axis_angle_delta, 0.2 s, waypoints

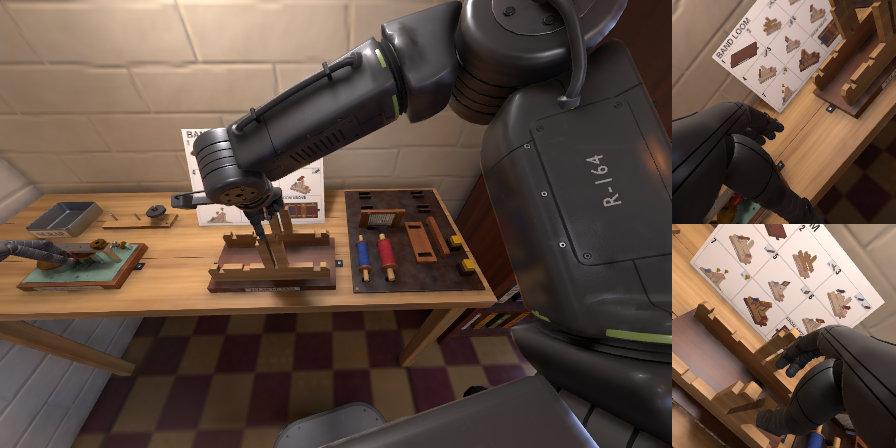R 471 46 215, -7 0 -100, 99 -12 -7, 44, tips 13 11 105, 20 67 105, 5 67 105, -9 34 55, -18 33 50. L 401 381 236, 0 0 -100, -91 42 0, 81, tips 13 10 103, 18 -89 104, 3 -90 105, -11 -90 102, -24 -88 86. Base. Head -14 46. Camera 131 -17 542, 67 -17 -72, -25 -97 0

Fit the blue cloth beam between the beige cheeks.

right position: 0.1 -6.1 -0.4; rotation: 0.04 -0.03 1.00 18.9; gripper: 4.4; thumb: 0.0 -0.1 0.0; index: 0.0 0.0 0.0; middle: 0.0 0.0 0.0; ring: 0.0 0.0 0.0; little: 0.0 0.0 0.0
left position: 0.0 0.0 0.0; rotation: -0.12 -0.99 0.05 0.4
base: 0.0 0.0 0.0
